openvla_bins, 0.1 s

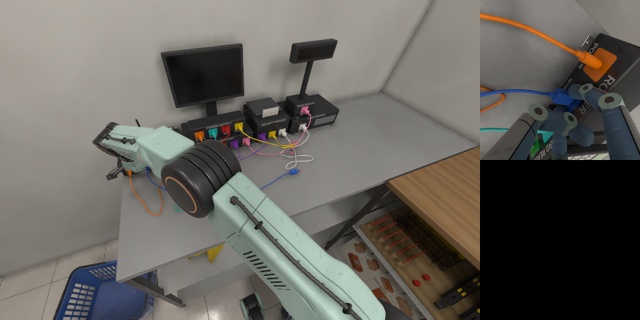R -373 32 739, -13 34 93, -33 -90 28, 33, tips 0 29 102, 17 12 148, -22 11 147. Base. Head -21 47. Camera 603, 0 -68 -73

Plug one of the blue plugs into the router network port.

129 128 124 128 128 128 62 128 128 128 131 128 128 128 128 128 128 128 128 128 128
